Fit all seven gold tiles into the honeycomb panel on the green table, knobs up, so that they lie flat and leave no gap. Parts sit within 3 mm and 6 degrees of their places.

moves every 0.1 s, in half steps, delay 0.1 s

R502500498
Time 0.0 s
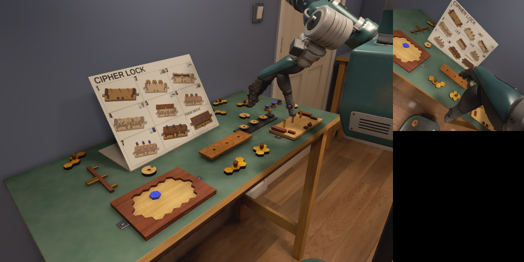C527 R545568414499600500426499567096t515488623i521606624m504606625r487607622l472604602e577499476

hold
Ri501500500r500489501l500498501
Ri502500500m501500500r500458494l502476507
Ri502500500m502500500r502437467l506446496
Rm502500500r503449447l507439468
Rr502476456l505461455
Rr501496479l501489465
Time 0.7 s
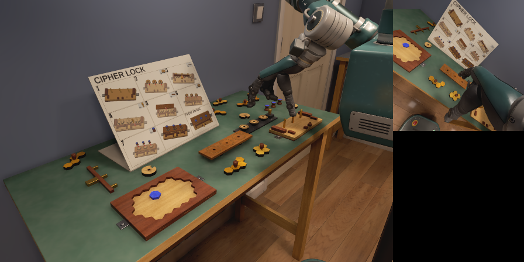C527 R545568414499600500426499567096t515488623i523605624m506606625r489543591l477550598e577499476

Rl500501483
Ri501498501r500501495
R503502514500502500500t500506501i500491501m500494500r500501496l501500497e515486510
R504504541500506500500t500511501i500486501m500488500e529482529
R505506567500510500500t500511501i500488500m500488500e531500553
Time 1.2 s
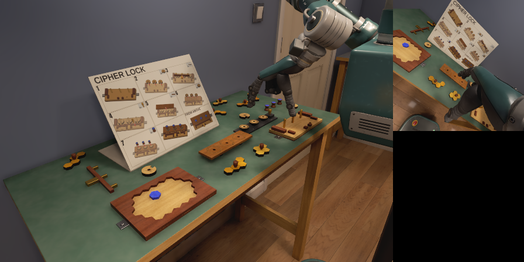C527 R545568415499600500426499567096t515489623i524602625m506605625r490540567l479539560e579498477

R508508583500514500500t500512500i500490500m500488500
R508510601500516500500t500513500i500489500m500488500
R508512615500518500500t500513500i500489500m500488500
R510514622500518500500t500513500i500489500m500488500
R510516624502518500500t500511500i500488500m500488500
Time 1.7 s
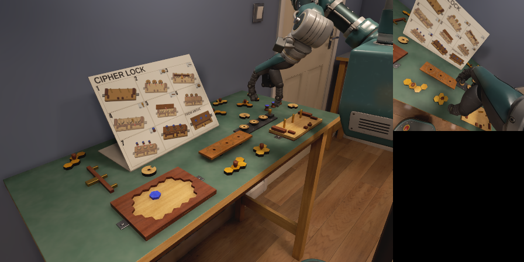C527 R546571439499600500435500576059t515509624i523582626m506585625r490540566l479539560e590501496

R510516624502520500500t500510500i500489500m500488500
R508516623500520498500t500509500i500494500m500495500
R508518621500518498500t500502500i500497500m500495500e585532559
R506520621502518500500t500503500
R506520621502520502500t500502499i500497499m500497499
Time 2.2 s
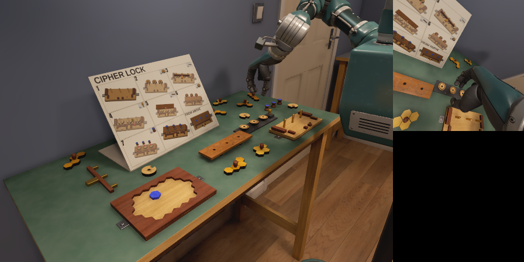C527 R549575474500600499450501586032t515523624i523569626m506571625r490540566l479539560e613510517

R506522623502520500500t501512497i500493498m500494498r500500497l500500498
R506524621502520500500t500502500i500499500m500499500r500500499l500500499e567538529
R506526621502520500500t500507499i500498500m500497499r500500499l500500499e558532520
R506528621502518500500t499495502i500504501m500503501r500500501l500500501e553532517
R506534619502518500500r500500501e543532514
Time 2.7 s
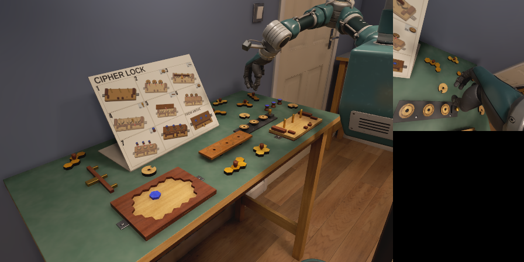C527 R551581505500600500465500594022t515529623i523565625m506566625r490540565l479539559e632520526

R506540617502518500500t500495501
R506546615502518502500
R506554599502516502500
R504558577502512500500
R501550546502508500500e493524505
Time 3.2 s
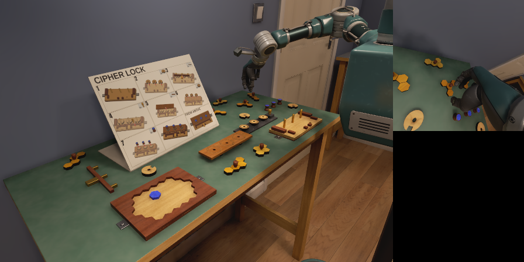C527 R553594541500600500482500598028t515525624i523568625m506568625r490540566l479539559e640529529

R500538520e494514503
R500520504e496508502
R498508498
hold
hold
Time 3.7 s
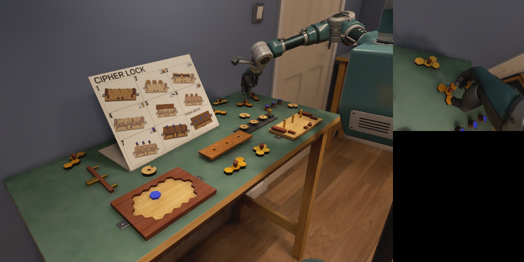C527 R553602548500600500486500599028t515525624i523568625m506568625r490540566l479539559e639533530

R500498496
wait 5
R500498496
R501498494
hold
hold
R500500500500502500500t500502500
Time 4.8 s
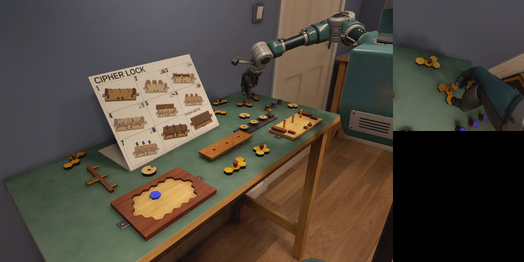C527 R553602547500600501486499599028t515525624i523568625m506568625r490540566l479539559e638533530

R496510504t500506500i500495500m500495500
R491520507498500500500
R491528507t500505500i500495500m500495500
R496530504t500504500i500495500m500495500
R500524498t500504500i500495500m500495500
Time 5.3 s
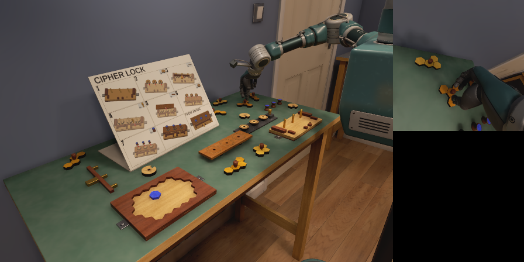C527 R552606549500600499486501599018t515531624i523563625m506564625r490540566l479539559e637535530

R500514496t500504500i500495500m500495500
Rt500504500i500494500m500495500
R500500498t500505500i500494500m500495500
Rt500502499i500499499m500500499
Rr500500499l500500499
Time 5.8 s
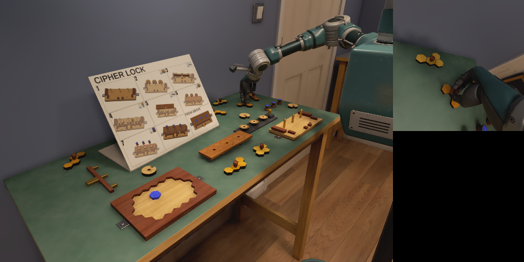C527 R551610549500600500486500599008t515534625i524556626m506557626r490540566l479539559e636537530

hold
R500498498r500501498
R500490496
R500482496
R500474498m500499500l501500499
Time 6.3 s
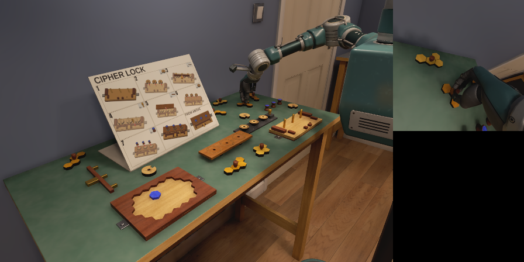C527 R552610549500600499486501599008t515535624i524558625m506559625r490541564l478539559e636536530

R500470498e502482496
R500476498e500488498
R498486496e500498500
R500494498e498500500
hold
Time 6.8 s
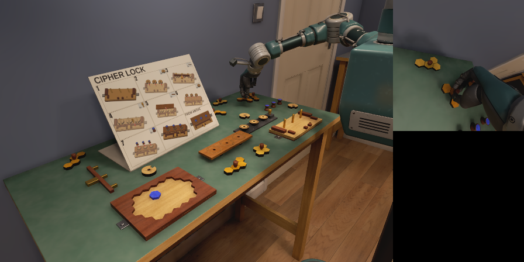C527 R552604549500600499486500599008t515535624i524558625m506559625r490541564l479539558e637534530

hold
hold
R500484496
R503466494
R509438487
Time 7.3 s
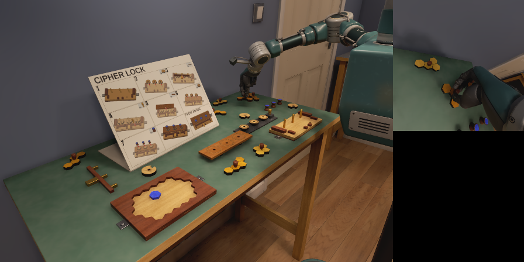C527 R552602549500600499486501599008t515535624i524558625m506559625r490541564l479539558e637533530

R519420476
R541422454e543470492
R561438434e555472490
R573464419
R575486415
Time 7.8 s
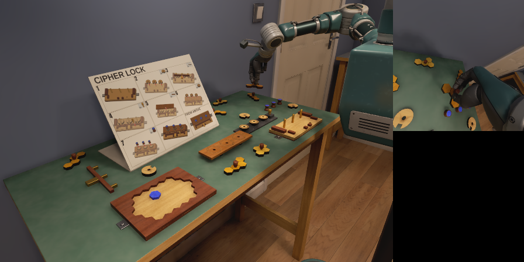C527 R562584538500600500486500599008t515535624i524558625m506559625r490541564l479539558e647526528

R566496426
R552500441
R536502457
R521500474
R509500487
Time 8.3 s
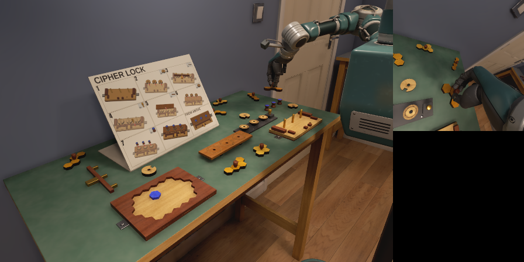C527 R576584523500600500486500599008t515535624i524558625m506559625r490541564l479539558e658528526

R503500492
Re502494498
R500498496
hold
hold
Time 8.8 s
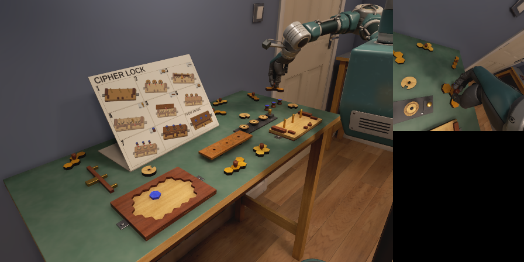C527 R577583522500600500486500599008t515535624i524558625m506559625r490541564l479539558e659527526

hold
B501504506
B503511517
B505520531
B506527543
B507534553
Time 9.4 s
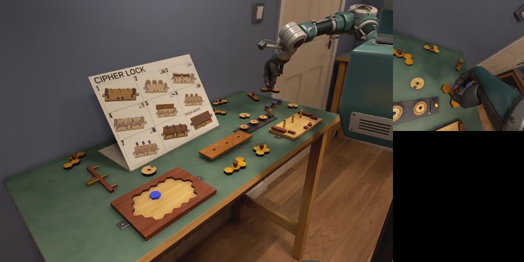C527 R569584517500600500482500598008t515535624i524558625m506559625r490541564l479539558e649527525

B508540561
B509544567
B509547573
B509549576
B509550577
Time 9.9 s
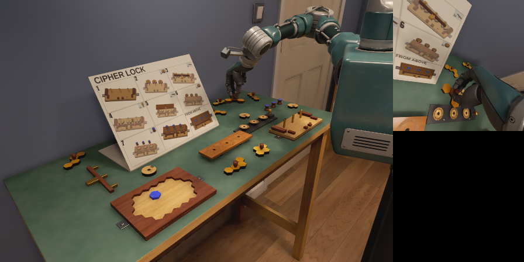C527 R527584487500600500459500591008t515535624i524558625m506559625r490541564l479539558e604527514

B509549576
B509547573
B509543567
B508538560
B507532551
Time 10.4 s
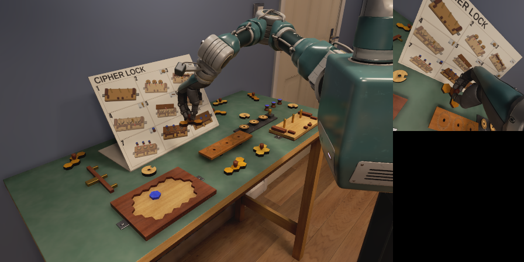C527 R488583440500600500436500577008t515535624i524558625m506559625r490541564l479539558e555527487

B506526541
B504519530
B503511518
hold
hold
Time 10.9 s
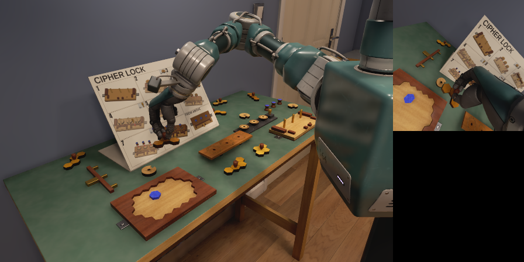C527 R474583412500600500426500567008t515535624i524558625m506559625r490541564l479539558e534527469

hold
hold
hold
hold
hold
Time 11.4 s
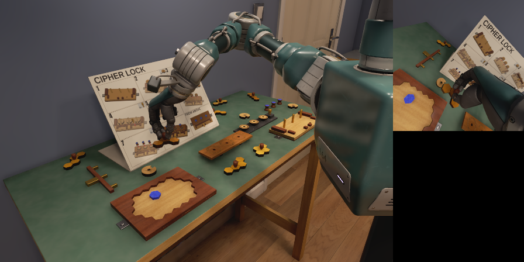C527 R474584413500600500426500567008t515535624i524558625m506559625r490541564l479539558e534527469

hold
R507502487500502500500
R513504469500504498500
R522512446502508498500
R530520427502510498500
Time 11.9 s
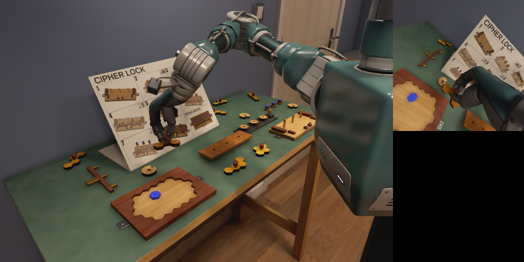C527 R475584410501600500427501568008t515535624i524558625m506559625r490541564l479539558e531526467

R535528415502512498500e420480432
R535538415500512496500e419486423
R529544431500510496500
R521546452500508498500
R513536475500504498500
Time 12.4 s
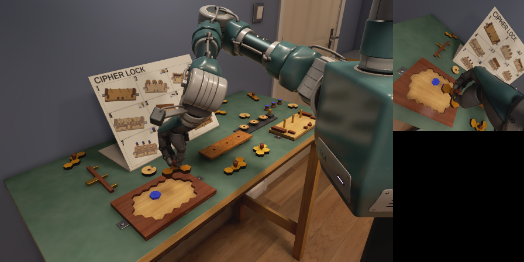C527 R483593389503600501433501575008t515535624i524558625m506559625r490541564l479539558e510522449

R507522491500502498500
R504512496
hold
hold
hold
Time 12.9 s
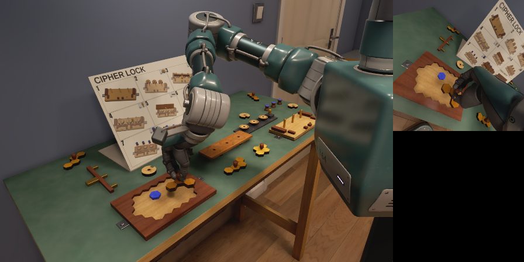C527 R484599386504600501435502576008t515535624i524558625m506559625r490541564l479539558e505525445

hold
R502508500
R504516502502502502500
R504518504
R504516502
R504518500
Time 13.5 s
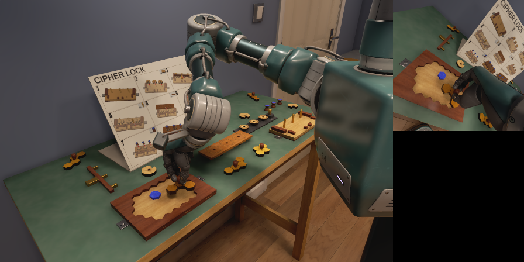C527 R484602387503600501436501577008t515535624i524558625m506559625r490541564l479539558e505527445

R502522500
R502516498
R502506498
R502500498
hold
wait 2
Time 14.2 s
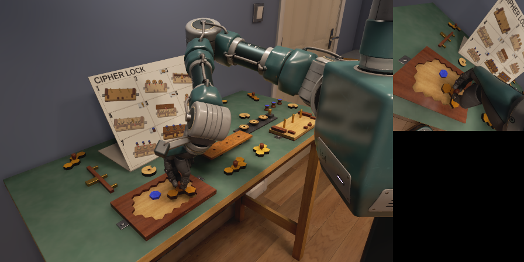C527 R484606387503600501436501577008t515535624i524558625m506559625r490541564l479539558e504530445

hold
R502500498502502502500
hold
R502504498
R502508498
R502508498
R502508496
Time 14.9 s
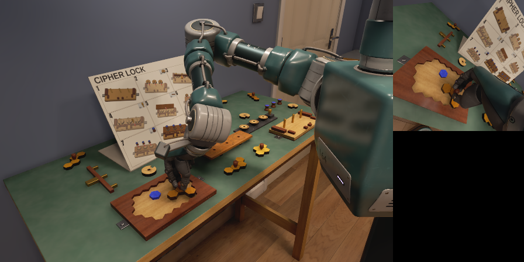C527 R484607388502600502437500577008t515535624i524558625m506559625r490541564l479539558e503530444

R504508496
R504506496
R504502498
hold
hold
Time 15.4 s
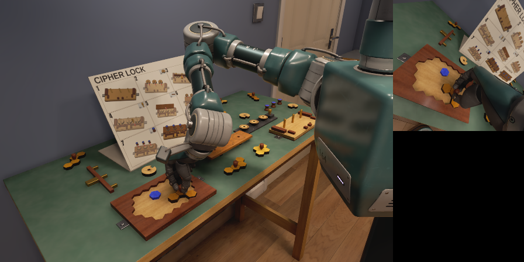C527 R485609387502600502436500577008t515535624i524558625m506559625r490541564l479539558e503532444

hold
Rt500501500
Rt500501500i500499500m500499500
Rt500499500i500501500m500501500
Rt500498500i500502500m500502500
Rt500497500i500503500m500503500
Rt500497500i500504500m500504500
Rt500493500i500508500m500508500r500500501l500500501
Ri500507500r500500502
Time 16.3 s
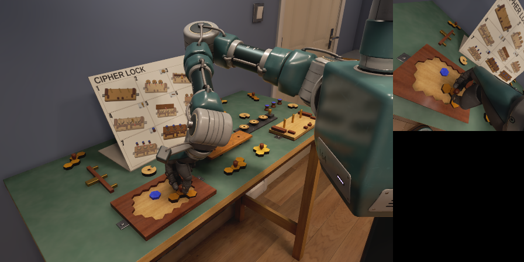C527 R485609387502600502436500577014t515532624i524561625m506562625r490541564l479539558e503532444

Rt500495500
Ri500502500l500500501
hold
hold
R502492498e504488502
R502476498
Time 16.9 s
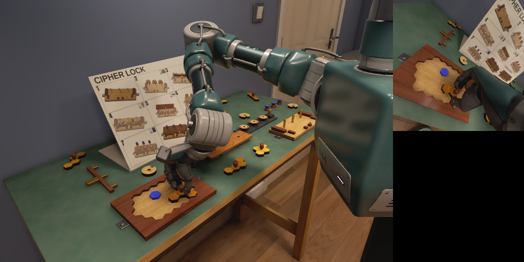C527 R485609387502600502436500577027t515526624i524568625m506568625r490541566l479539559e503532444

R491452505500498500500
R474430519500496500500
R458430542500490500500
R443448567498480502500
R445468589498472502500e596512588
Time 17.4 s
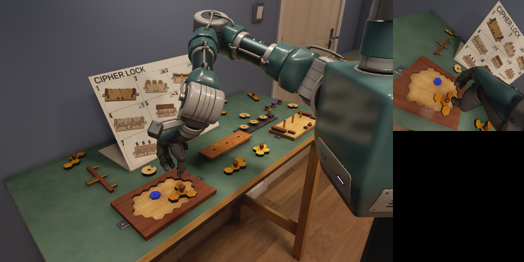C527 R480596392502600502434500575028t515526624i524568625m506568625r490541566l479539559e511525451

R462484601500466502500e611526592
R482494603500460502500e626544589
R502498603500458502500e639564580
R522500603500460504500e654578568
R540500601500462504500
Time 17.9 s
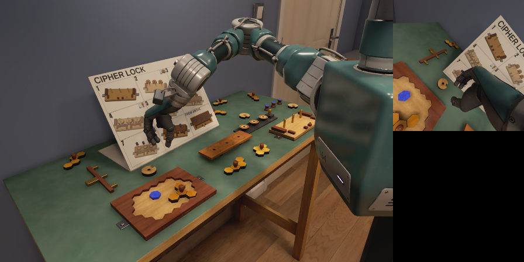C527 R471591420502600502414501550028t515526624i524568625m506568625r490541566l479539559e542533474

R555498596500468502500
R567498593500474502500
R577498592500482502500e646604483
R585500591e634600467
R587500589502502500500e617586456
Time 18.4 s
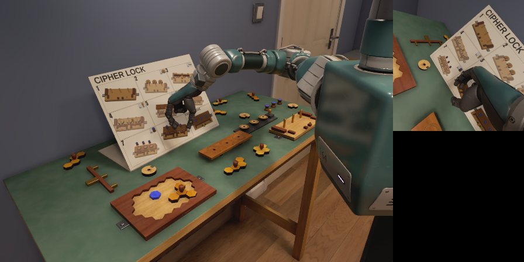C527 R486591447500600501403500526028t515526624i524568625m506568625r490541566l479539559e583558479

R588500587502512500500e604568450
R588500585500518500500e590556447
R586500585500524498500e575544449
R580500584500530498500e561532454
R576500586502534498500e548524459
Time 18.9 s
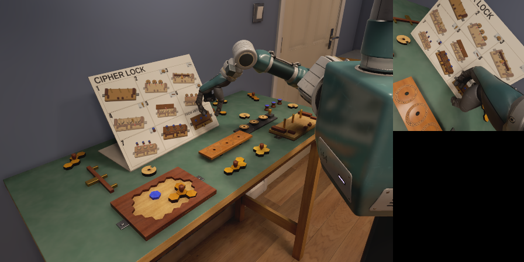C527 R511591471500600501407499537028t515526624i524568625m506568625r490541566l479539559e610576465

R567500589502536498500e537518468
R559500594500538500500e522506480
R546500597500540500500e509500493
R536500602502542498500e495494506
R524500605502542498500e484488518
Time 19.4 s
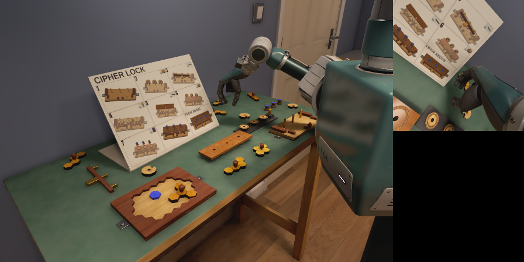C527 R529592496500600500425500566028t515526624i524568625m506568625r490541566l479539559e619580458

R513500606502542498500e473482527
R503498607502544500500e465480533
R495498606502544500500e456472538
R487500605502546500500e445468543
R480500602502546498500e435462546
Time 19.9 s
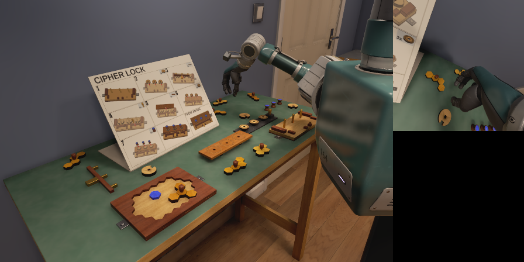C527 R533592525500600500457500590028t515526624i524568625m506568625r490541566l479539559e611576465

R468504597502548498500e425456545
R457512590502548500500e415450544
R452522576502544500500
R454534554502536500500
R467536531504524500500
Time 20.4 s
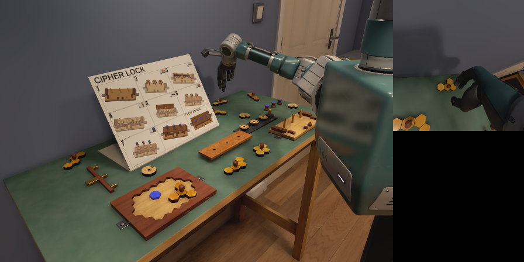C527 R525595551500600499498501600028t515526624i524568625m506568625r490541566l479539559e592564476

R483530512504512500500
R494518501
R498508498
R498502498500500500500
hold
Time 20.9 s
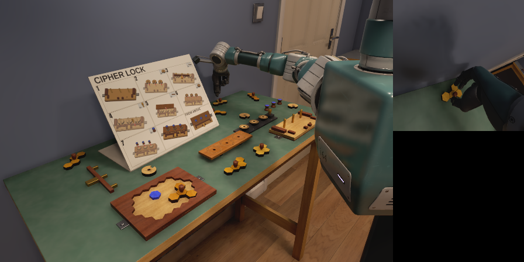C527 R520602555500600500510500600028t515526624i524568625m506568625r490541566l479539559e585560478

hold
R502498496
hold
hold
hold
R508504499
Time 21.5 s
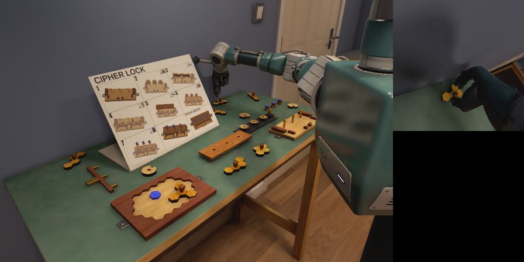C527 R520602555500600500510500600028t515526624i524568625m506568625r490541566l479539559e585560478

R516512500
R520520502
R518522502
R512524499
R504522496
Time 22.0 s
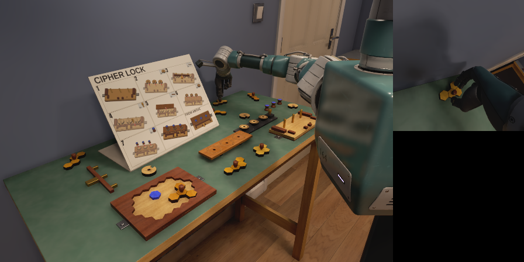C527 R524607556500600500510500600028t515526624i524568625m506568625r490541566l479539559e588561478

R500514496
R500506498
R502502498
hold
hold
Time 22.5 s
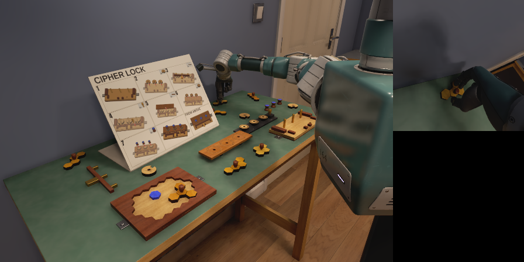C527 R524610556500600500510500600028t515526624i524568625m506568625r490541566l479539559e588561478

hold
Rt500505500i500495500m500495500
hold
Rt500505500i500495500m500495500
Rt500504500i500495500m500495500
Rt500504500i500495500m500495500
Rt500504500i500495500m500495500
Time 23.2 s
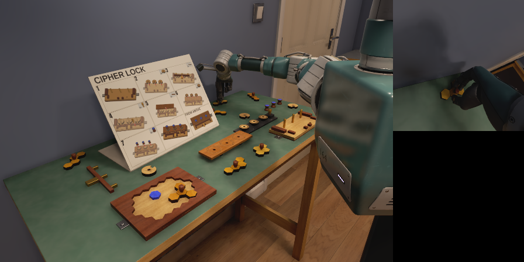C527 R524610556500600500510500600016t515531624i524562625m506562625r490541566l479539559e588561478

Rt500504500i500495500m500495500
Rt500504500i500495500m500495500
Rt500499500i499500500m500495500
Rt500502499i499498499m500500499
R500494496r500500499l500500499
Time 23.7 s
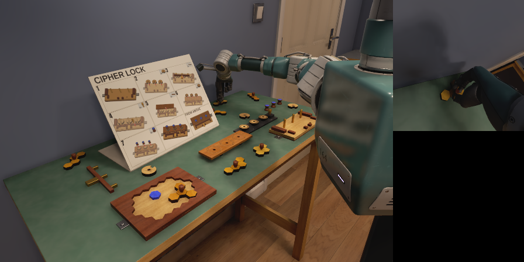C527 R524610556500600500510500600008t515534625i524557626m506556626r490541566l479539559e588561478

R500486496
R500478498
R500472498
R500472498e492502501
R500480498
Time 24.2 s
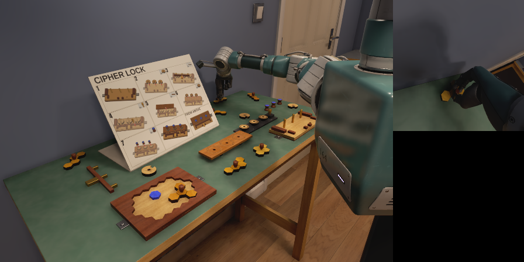C527 R524606556500600500510500600008t515534624i524557626m506557625r490541565l478539558e588561478

R502492496
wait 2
R500498498
hold
R502488496
R503472492500498500500
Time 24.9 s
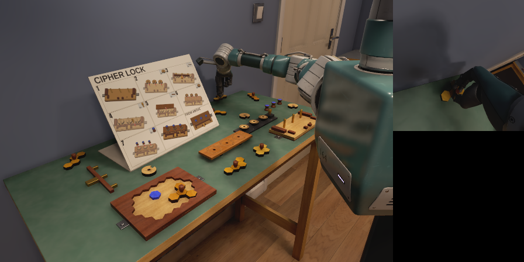C527 R524604556500600500510500600008t515534624i524557626m506557625r490541565l478539558e588561478

R510458477500488502500
R523448454500472502500
R533452431500458500500e565542472
R535468415500450500500e570548465
R532484407500446500500e572546459
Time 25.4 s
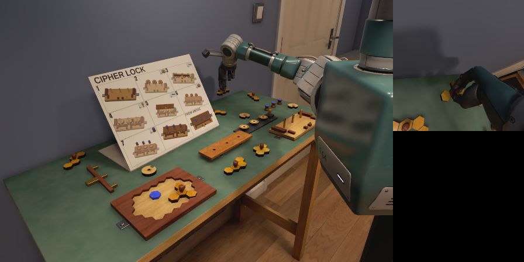C527 R528593548500600500491500600008t515534624i524557626m506557625r490541565l478539558e597567474

R530494405498444500500e567542457
R524496402498444502500e559538456
R518498399498446502500e553532457
R514500397498446500500e546528458
R508500398498444500500e538524462
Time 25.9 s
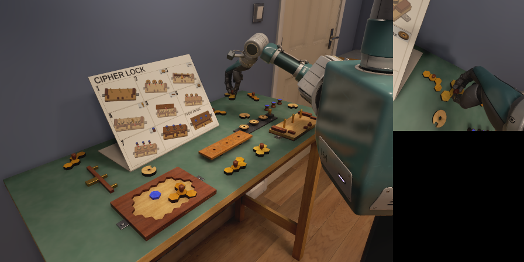C527 R535591525499600500448499586008t515534624i524557626m506557625r490541565l478539558e615578462

R502500398496444500500e529520467
R494500397496444500500e521518474
R486500398498444500500e512516481
R476500401498444502500e503510492
R465500404496444502500e494504503
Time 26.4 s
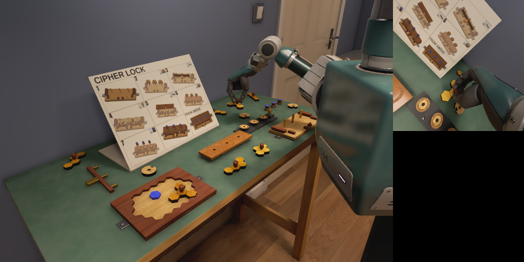C527 R536591496500600500411500545008t515534624i524557626m506557625r490541565l478539558e622583453

R457502407496444500500e482500514
R453500411498442500500e474496523
R453500413498442500500e469492529
R452500417498442500500e462488534
R452498419498442500500e456484538
